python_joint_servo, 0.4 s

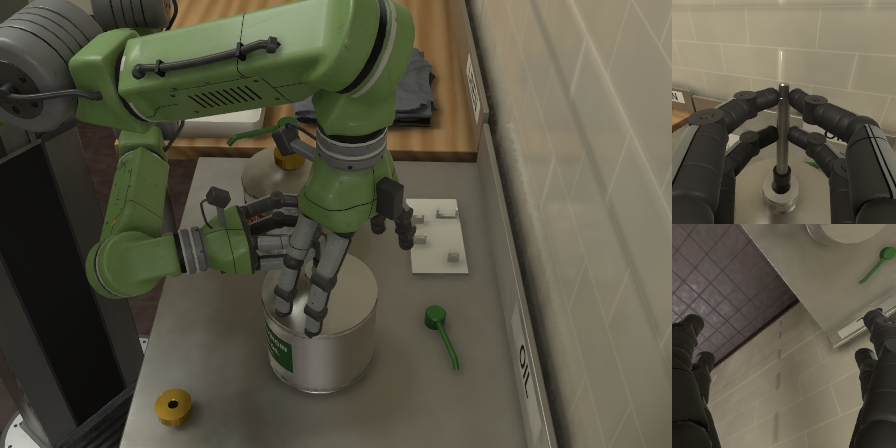R joints -22 54 45 12 123 144 55, 636 22 415, 0 0 -100, 0 100 0, 126, tips 18 -74 147, 18 74 147, -18 74 147, -18 -74 147. L joints -45 -7 19 80 -44 -129 -135, 468 159 280, 53 85 0, 85 -53 0, 5, tips 18 10 146, 18 -11 146, -18 -11 146, -18 10 146. Torso joints 825. Base. Camera 939 -363 938, -47 56 -68, 77 64 0
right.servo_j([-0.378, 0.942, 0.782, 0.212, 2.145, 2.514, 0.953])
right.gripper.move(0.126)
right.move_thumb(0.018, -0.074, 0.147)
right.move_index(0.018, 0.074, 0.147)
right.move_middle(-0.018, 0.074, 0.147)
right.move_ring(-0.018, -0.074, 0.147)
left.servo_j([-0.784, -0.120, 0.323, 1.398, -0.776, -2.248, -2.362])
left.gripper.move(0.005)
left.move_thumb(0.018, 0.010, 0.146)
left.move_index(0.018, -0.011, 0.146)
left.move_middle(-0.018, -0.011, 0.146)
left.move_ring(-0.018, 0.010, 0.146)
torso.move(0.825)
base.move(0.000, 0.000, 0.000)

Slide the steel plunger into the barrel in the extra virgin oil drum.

left.servo_j([-0.786, -0.105, 0.308, 1.372, -0.769, -2.267, -2.329])
left.gripper.move(0.000)
left.move_thumb(0.018, -0.009, 0.136)
left.move_index(0.018, 0.017, 0.131)
left.move_middle(-0.018, 0.016, 0.130)
left.move_ring(-0.018, -0.017, 0.131)
